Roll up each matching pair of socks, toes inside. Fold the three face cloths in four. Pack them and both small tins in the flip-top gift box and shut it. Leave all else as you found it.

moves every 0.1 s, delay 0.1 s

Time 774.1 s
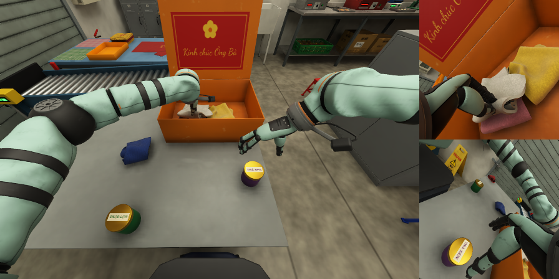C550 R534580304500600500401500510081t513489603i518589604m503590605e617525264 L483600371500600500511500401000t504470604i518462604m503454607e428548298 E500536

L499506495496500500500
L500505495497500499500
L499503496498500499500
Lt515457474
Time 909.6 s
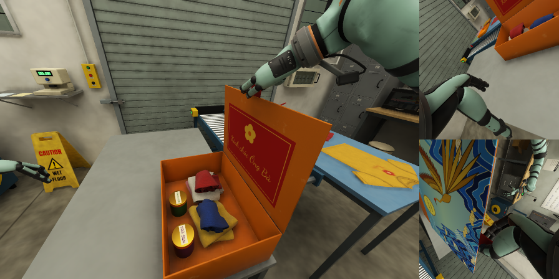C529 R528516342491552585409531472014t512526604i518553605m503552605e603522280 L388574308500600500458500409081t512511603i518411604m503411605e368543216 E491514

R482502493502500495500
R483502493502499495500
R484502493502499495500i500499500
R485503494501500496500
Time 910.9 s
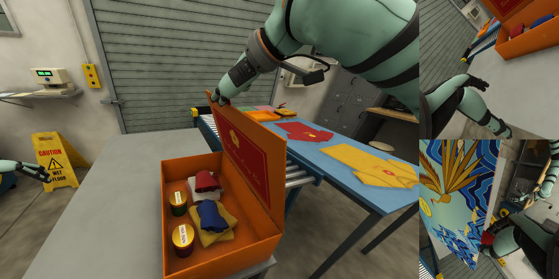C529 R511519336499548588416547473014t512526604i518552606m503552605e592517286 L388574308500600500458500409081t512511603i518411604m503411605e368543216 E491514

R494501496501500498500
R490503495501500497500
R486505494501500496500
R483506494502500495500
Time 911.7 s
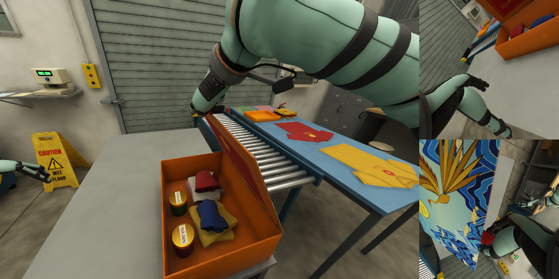C529 R499525332506544590423559476014t512526604i518552606m503552605e582514289 L388574308500600500458500409081t512511603i518411604m503411605e368543216 E491514

R480513492502500494500
R481513492503500494500
R482514492503500493500e477494501
R482515492502500493500e477497502
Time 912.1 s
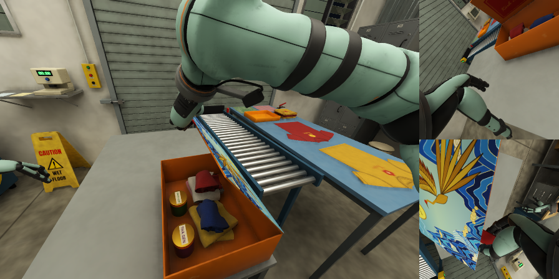C529 R490531329510540591430568478014t512526604i518552606m503552605e572512290 L389574308500600500458500409081t512511603i518411604m503411605e368543216 E491514

R482515492502499493500e476500503
R483517493502499493500
R484517493502500494500i500500499
R485518493502500494500
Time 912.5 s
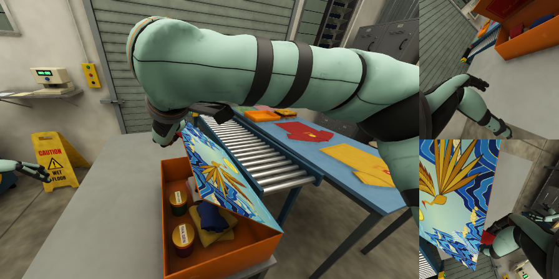C529 R482538327514536592437575480014t512526604i518552606m503552605e561510291 L389574308500600500458500409081t512511603i518411604m503411605e368543216 E491514

R485519494502500493500
R486519494502500493500
R486520494502500493500
R487520494502500494500i500500501
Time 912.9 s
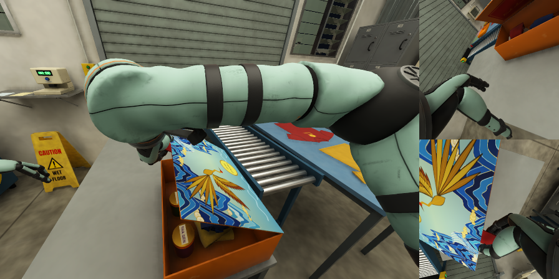C529 R475547325518532593445582483014t512526604i518552605m503553605e551511291 L389574308500600500458500409081t512511603i518411604m503411605e368543216 E491514

R488520494503499494500
R489521495503499493500
R490522495502500493500
R491522495502500493500m500499500
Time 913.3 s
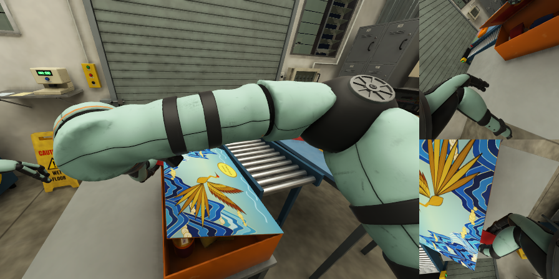C529 R469558323521525594455588486014t512526604i518553606m503553605e541514291 L389574308500600500458500409081t512511603i518411604m503411605e368543216 E491514

R491523496502500493500
R492523496502500494500
R494523496502500494500
R495522496502499494500m501498499
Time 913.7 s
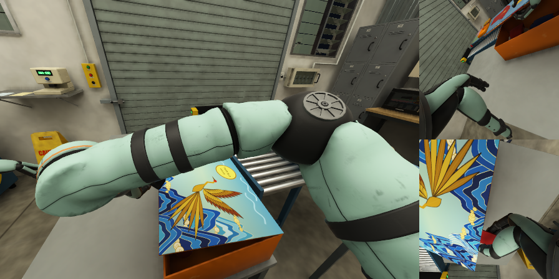C529 R465568321523520595465593489014t512526604i518553606m503553606e531518290 L389574308500600500458500409081t512511603i518411604m503411605e369543216 E491514

R495520497502499494500
R497518497502500495500
R498516497501500496500
R499513498501500496500
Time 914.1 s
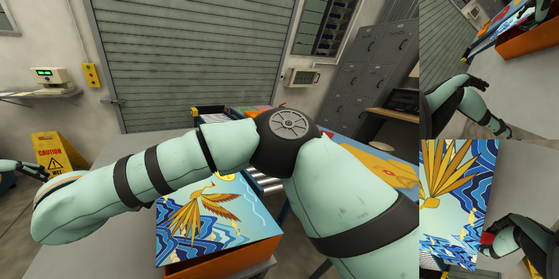C529 R462578321525515596473596492014t512526604i518553606m504552605e524523289 L389574308500600500458500409081t512511603i518411604m503411605e369543216 E491514

R499510498501500497500m499499499
R500508498501500498500
R501506499501500498500
R501503499
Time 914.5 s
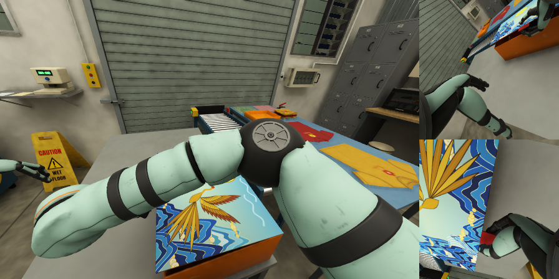C529 R462582320526513596477597493014t512526604i518553606m503552605e520526288 L389574308500600500458500409081t512511603i518411604m503411605e369543216 E491514

Rm500499500
hold
hold
R501500499
R500502499500500499500
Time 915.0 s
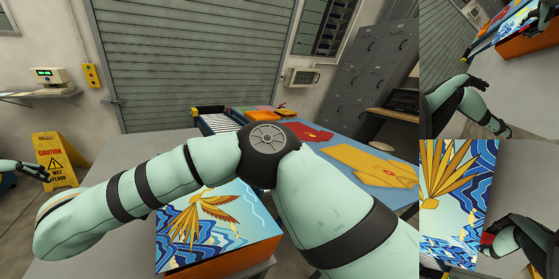C529 R462584320526512596478597493014t512526604i518553606m503552605e520527288 L389574308500600500458500409081t512511603i518411604m503411605e369543216 E491514

R500504499501500498500
R501505499m500498500e497512503
R501505499501500499500e499515505
R501505499500500498500e498513503
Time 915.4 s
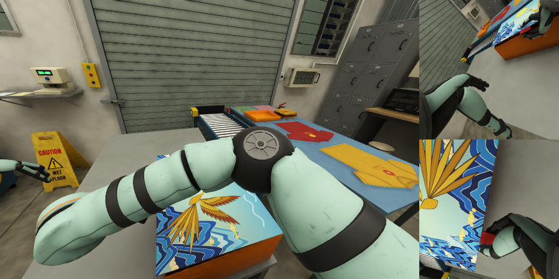C529 R461586320526511596481598494014t512526604i518553606m503552605e519529289 L389574308500600500458500409081t512511603i518411604m503411605e369543216 E491514

R501504499500500498500e497509501
R501505498501500499500m501500500
R501504499501500499500
R501502499
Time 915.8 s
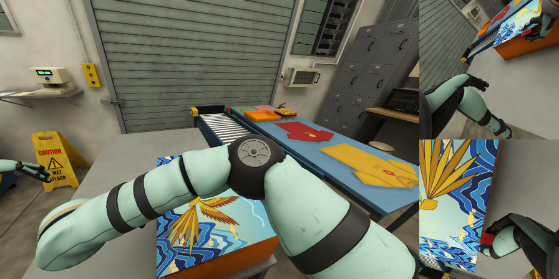C529 R461589320526510596483598495014t512526604i518553606m504552605e518533289 L389574308500600500458500409081t512511603i518411604m503411605e369543216 E491514

R501503499501500499500
R501502499
R501501499500500499500
R501501499m499499500e500511503
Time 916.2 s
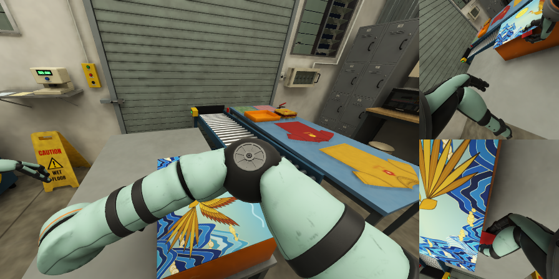C529 R461590320526509596485599495014t512526604i518553606m504552606e517534289 L389574308500600500458500409081t512511603i518411604m503411605e369543216 E491514

R501501499500500499500e501513504
R502501499e500511503
R502501499
R501500499m500501500
